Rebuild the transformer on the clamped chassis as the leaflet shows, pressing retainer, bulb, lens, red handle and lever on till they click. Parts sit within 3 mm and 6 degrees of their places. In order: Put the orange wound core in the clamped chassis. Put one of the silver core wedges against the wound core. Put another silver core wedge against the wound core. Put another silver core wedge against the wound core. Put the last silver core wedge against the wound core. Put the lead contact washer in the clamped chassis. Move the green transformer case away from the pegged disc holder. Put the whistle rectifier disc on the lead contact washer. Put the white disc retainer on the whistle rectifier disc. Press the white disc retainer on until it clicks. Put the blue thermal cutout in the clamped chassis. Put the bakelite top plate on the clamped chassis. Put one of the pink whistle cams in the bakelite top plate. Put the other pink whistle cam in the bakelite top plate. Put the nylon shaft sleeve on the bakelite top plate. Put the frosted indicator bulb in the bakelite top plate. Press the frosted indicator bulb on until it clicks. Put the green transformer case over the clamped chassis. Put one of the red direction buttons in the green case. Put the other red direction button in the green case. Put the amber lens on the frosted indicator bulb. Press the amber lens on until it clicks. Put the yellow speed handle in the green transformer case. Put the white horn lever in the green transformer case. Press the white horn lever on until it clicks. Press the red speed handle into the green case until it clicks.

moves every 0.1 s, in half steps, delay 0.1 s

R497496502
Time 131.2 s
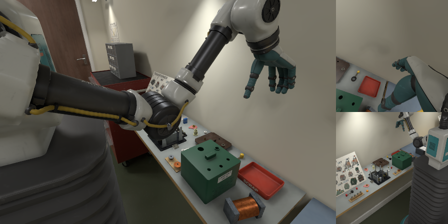C526 R568538359500600500591500541096t515488623i521606624m504606625r487607622l472604602e491543335

R497492502
R496480501e502484499
R496472501e499474498
R498470501e499472498
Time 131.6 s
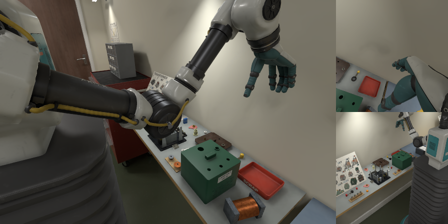C526 R568536359499600500591501541096t515488623i521606624m504606625r487607622l472604602e491542335

hold
hold
hold
hold
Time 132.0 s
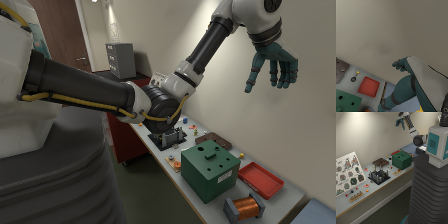C526 R568534359500600500591500541096t515488623i521606624m504606625r487607622l472604602e491538335

R496494501
hold
R496498501
R499508496499494498500
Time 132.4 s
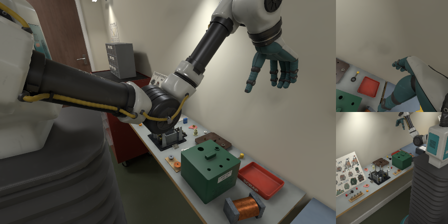C526 R568533359500600500591500541096t515488623i521606624m504606625r487607622l472604602e491538335

R502522489497486500500
R505536479494478499500
R504550470493470497500
R503562463492462496500
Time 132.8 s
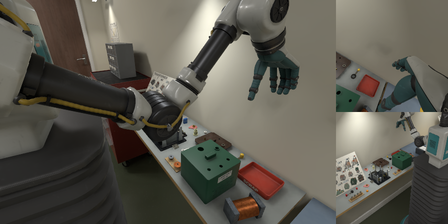C526 R569541355501600497584501553096t515488623i521606624m504606625r487607622l472604602e491543330

R500572456492454496500
R497576451493448493500
R492578447493444490500
R486578446492442489500
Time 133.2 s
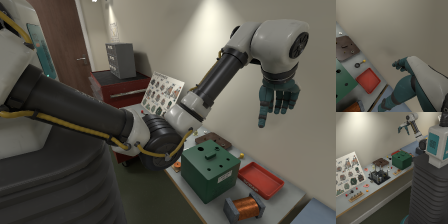C526 R570557345508599492561502580096t515488623i521606624m504606625r487607622l472604602e491553315

R479572446494440487500
R473568448495438486500
R468560452497440485500
R463552455500444486500
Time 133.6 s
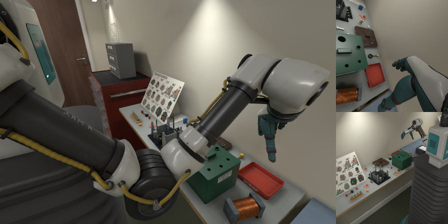C526 R566570335519598493527501596096t515488623i521606624m504606625r487607622l472604602e488560301

R462542461501448487500
R462534468501454487500
R465528475502460489500
R470520482501468492500
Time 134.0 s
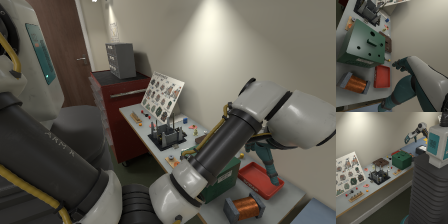C526 R559579328530595503489500599096t515488623i521606624m504606625r487607622l472604602e482565281

R479512488501476494500
R487504495500486497500
hold
R496498501
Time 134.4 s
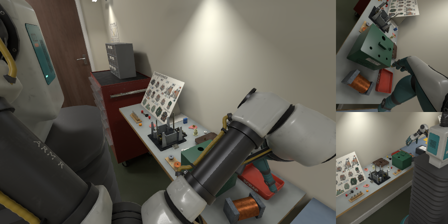C526 R556581326532594507478500597096t515488623i521606624m504606625r487607622l472604602e481566277

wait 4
R498496501
R497494502
hold
R497494502
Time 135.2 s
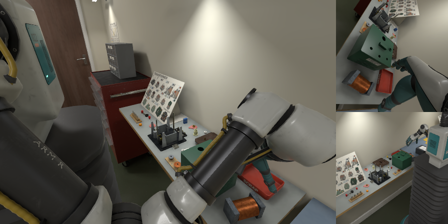C526 R556581326532595507478500598096t515488623i521606624m504606625r487607622l472604602e481566276

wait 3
Rm500499500
Ri498500500m500485500r500492501l500499501
Ri496500500m500453485r500462496l502480507
Ri495500500m501446465r502438471l505448498
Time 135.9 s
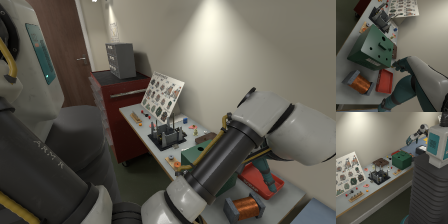C526 R556581326532595507478500598096t515488623i520606624m504595625r487600622l472603603e481566276

Rm502461454r502449450l507439471
Ri498500500m502484466r503477453l505462452
Rl502489465
Rl500501484
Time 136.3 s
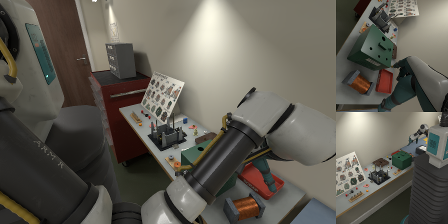C526 R556581326532595507478500598072t515488623i516605624m506544577r490540571l479538568e481566276

Rr500500498
R498506501t500511501i500489501r500500499l500500497
R498522501i500489502
R497548502t500514501i500486501
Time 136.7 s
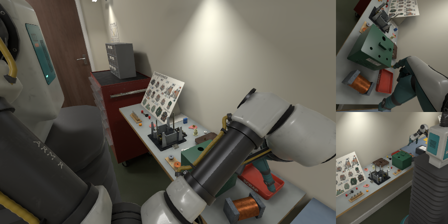C526 R556582326532595507478500598061t515494624i515598625m506543575r490540567l478539560e481566276

R497576502t500506500i500496500
R497596502t500511501i500489501m500500498r500500498l501500499
R498602501t500504500i500497500m500501500r500500499l501500500
R498590501t500503500i500497500
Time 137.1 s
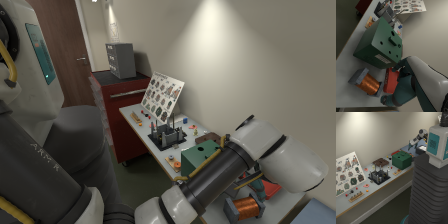C526 R556598326531595507478500598043t515507625i515586626m506543574r490540565l479539559e476568278

R498566501t500505500i500497500
R498534501t501522498i501479498m500500497r500500498l500501498
R497512502t500505500i500495500m500499499r499500500l500501500
R496502501t500492500i500508500m500499501r500500501l500500501
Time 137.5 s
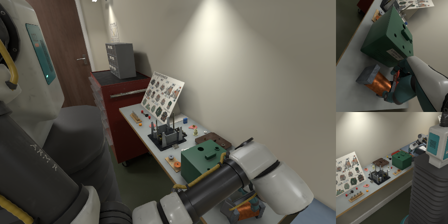C526 R556611326532595507478500598024t516520624i516573625m506544573r490540565l479539558e473570280

Rt499487500i499513500
hold
hold
R498502501
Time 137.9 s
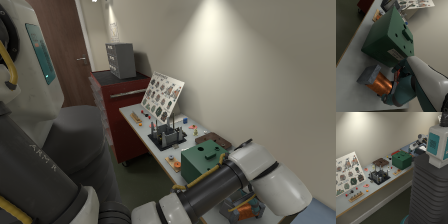C526 R556611326532595507478500598041t515508624i515586625m506543574r490540566l479539560e473570280

R498510501
R498520501
R498528501
R498532501
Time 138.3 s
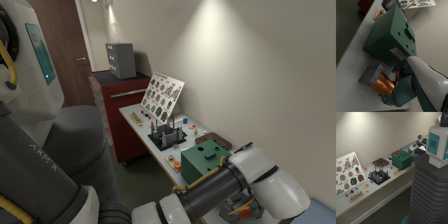C526 R556615326532595507478500598041t515508624i515586625m506543574r490540566l479539560e473570280

R498532501
R498528501
R498528501t500507500i500495500
R498520501
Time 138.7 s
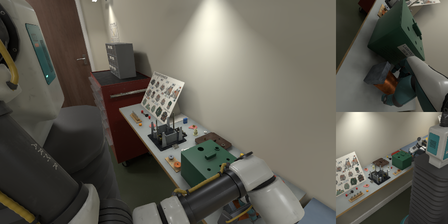C526 R556622326532595507478500598039t515510624i515584625m506543574r490540566l479539560e473570281

R498512501i500495500
R498504501t500503500i500495500
Rt500498500i500495500
Rt501500500i500499500
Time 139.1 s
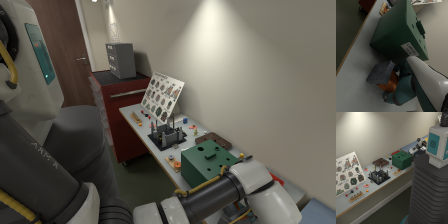C526 R556623326532594507478500597034t515512624i515579626m506543573r490540566l479539560e473570282

Rt501516498i501485498m500500499r500500498l500500499
Rt502531493i503470492m500500497r500500497l500500497
R497502500t503540487i505461486m500500497l501500497
Rt504539488m500500497r500500497l501501497
R494500499500500500500t503541487i501459485m500500497r500500497
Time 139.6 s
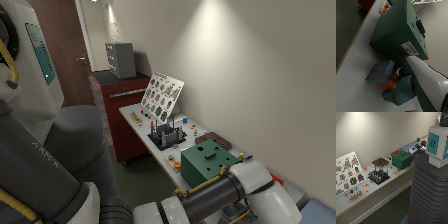C526 R556623326532594507478500598028t516517624i531575625m506543569r490540563l479539556e473570282

R493494500t504541486i490460484m500500497r500500497l500500498
R497486500t509541486m500500497r500500497l500500498
R502472503t514541487i500460485m500500497l500500498
R501460504t513541486i503460485m500500497r500501497l500501498
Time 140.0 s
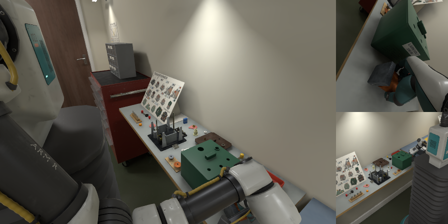C526 R556624325531595507478500597029t512516624i517577625m506543566r491540559l479540554e472571281

R498458504
R498462501t500541486m500501499r499501498l500501498
R494464499
hold
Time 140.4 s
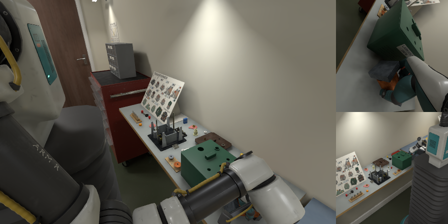C526 R556619326532595507478500598029t524516624i517577625m506544563r490541557l478541551e472571280

R497478502t496540486m500501499r500502499l500501499
hold
hold
hold
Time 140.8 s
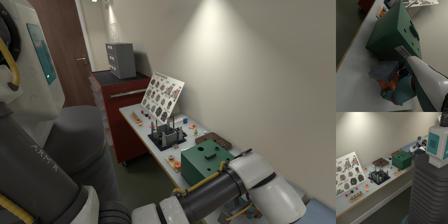C526 R556618326532595507478500598030t522516624i517577625m506545562r490543556l478542550e472571280

R495476496500510500500
R494464492500520497500
R491446484498536494500t497540486
R487432478497550495500
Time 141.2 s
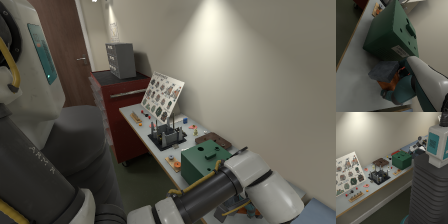C526 R556614324534594502491501600030t520517625i517577625m506545562r490543556l478542550e468572278

R486420473495562493500
R488416472495566493500
R486420463495568493500
R485428452493566493500
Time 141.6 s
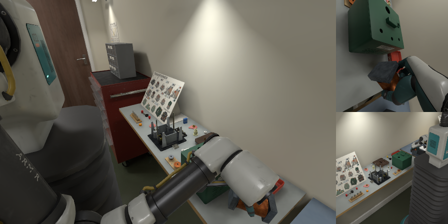C526 R554602318534593487529503596030t519517624i517577625m506545562r490543556l478542550e460574279

R481442432491566494500
R480448421492566496500
R477454413490568497500
R479454412490568497500
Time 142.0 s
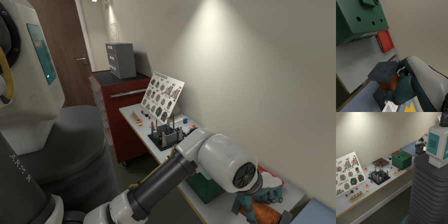C526 R550592300524591466574506568030t518517624i517577625m506545562r490543556l478542550e452576278

R479454415490566500500
R480454413490566500500
R480454413490564500500
R482458420491560501500
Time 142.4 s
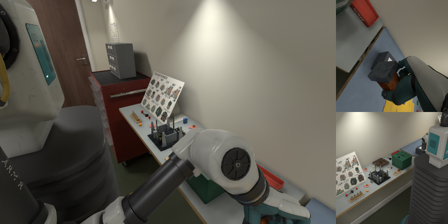C526 R545586282506589455596508528030t519517624i517577625m506545562r490543556l478542550e454575273

R485464437491546501500
R490472458494532502500
R493480480496516501500
hold
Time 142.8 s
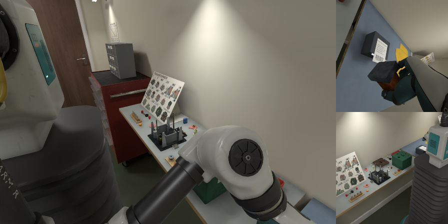C526 R543582272494588452599510504030t518517624i517577625m506545562r490543556l478542550e457574269

hold
Rt498540486
hold
B500502503
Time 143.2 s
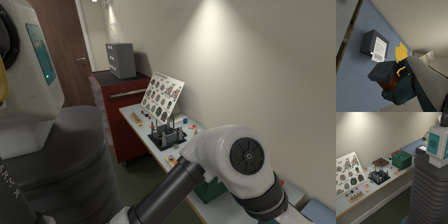C526 R543582272493587452599510503029t517517624i517577625m506545562r490543556l478542550e458573268

B501507510
B501514521
B501523533
B501530544
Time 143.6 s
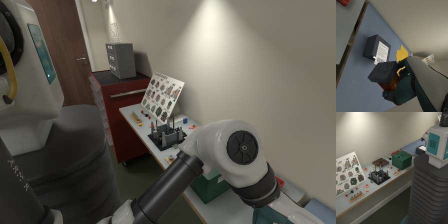C526 R544583280495587452599510507029t516517624i517578626m506545562r490543556l478542550e458573272

B502537554
Rt502539487 B501543562
B501548570
B501551576
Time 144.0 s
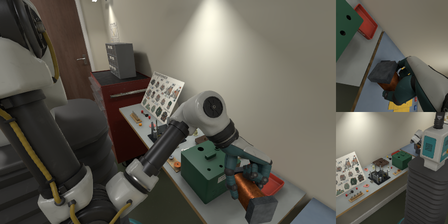C526 R543582316503587451597510523029t516517624i517578626m506545562r490543556l478542550e460574293

B501554580
B500556582
B500557584
B500556583
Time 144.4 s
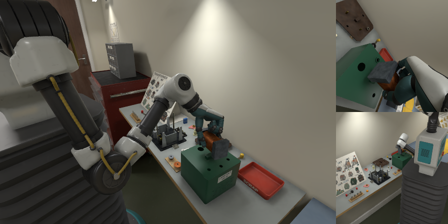C526 R531582372516587454587510548029t517517624i518578626m506545562r490543556l478542550e455573330

B501554579
B501551575
B501546567
B501541560
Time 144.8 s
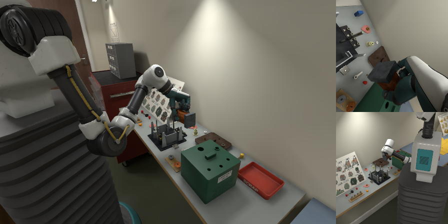C526 R509582414525587458575510565029t517517624i518578626m506545562r490543556l478542550e445573356

B501535551
B501528542
B501521531
B501513519
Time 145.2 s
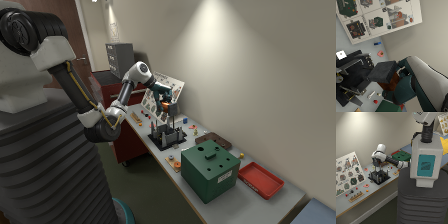C526 R492582436531587462566510574029t517517624i518578626m506545562r490543556l478542550e437573371

hold
hold
hold
Rt502540486
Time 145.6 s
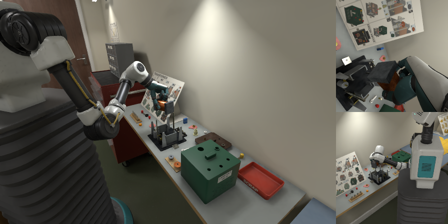C526 R491583437531587462565510575029t517517624i518578626m506545562r490543556l478542550e436573372

hold
hold
hold
hold
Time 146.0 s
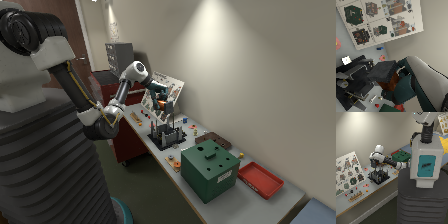C526 R490582438531587462565510575030t518517624i518577626m506545562r490543556l478542550e435573373

hold
hold
hold
R499498496500506500500
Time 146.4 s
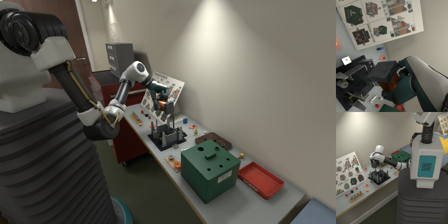C526 R491582438531587462565510575030t518517624i518577626m506545562r490543556l478542550e435573373

R503510490499514498500
R510530483497520500500
R512544482497520500500
R507550485499514498500
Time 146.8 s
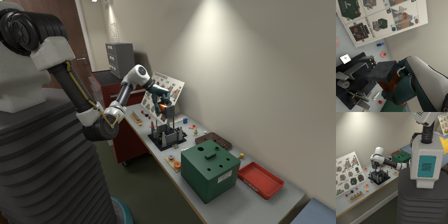C526 R492588435527587458572511568030t519517624i517577626m506545562r490543556l478542550e435573372

R500550493
R496544498
R496540501
R494528502
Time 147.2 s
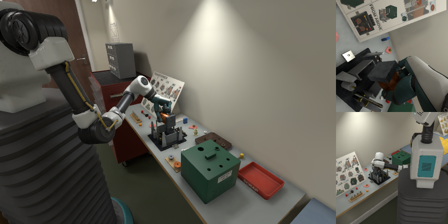C526 R494601434525586457575511565030t519517624i517577626m506545562r490543556l478542550e432574368

R496514501500502500500
R496500501
hold
hold
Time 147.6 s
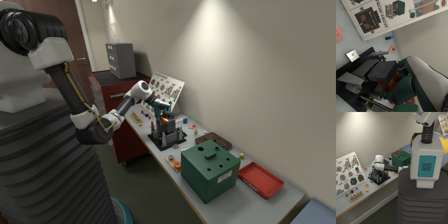C526 R493606434525586456576511564030t519517624i517578626m506545562r490543556l478542550e430575368

hold
hold
hold
R496486501
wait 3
R497488500502502499500
R497490500506504501500
R498494497508508501500
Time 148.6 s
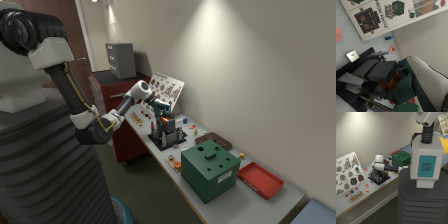C526 R493605434525587457576510564030t519517624i517577626m506545562r490543556l478542550e430575368

R498496497508508501500
R498498497507508500500
R496498498
R497498500
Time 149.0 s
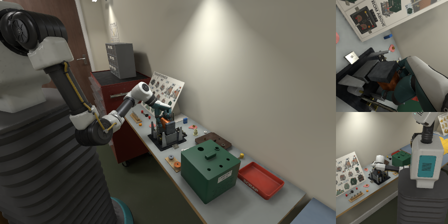C526 R494608433521589460580508560030t519517625i517577626m506545562r490543556l478542550e431574366

R496498501
R496498501
R496500501
R496500501
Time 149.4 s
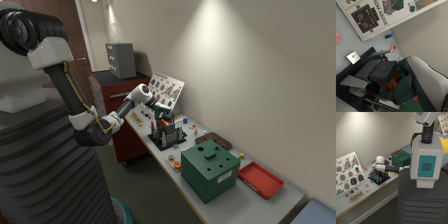C526 R493610433521589460580508560030t519517625i517577626m506545562r490543556l478542550e430574365

R497500502
R496498501502500499500
R496500501
R496500501
